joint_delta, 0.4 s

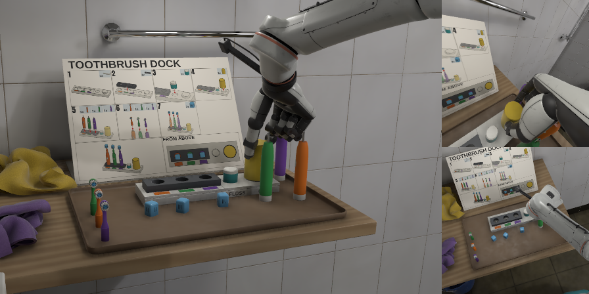R joints -4 -2 111 -58 60 89, 632 -62 899, 33 11 -94, 30 -95 0, 30, tips 20 31 176, 21 100 178, 9 64 89, -14 61 79, -32 59 72. Torso joints 288. Camera -197 671 1190, 77 -58 -26, -60 -80 3

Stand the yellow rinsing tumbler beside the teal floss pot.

R500502505498493508485t500514497i502486497m500500500r500500500l500500500
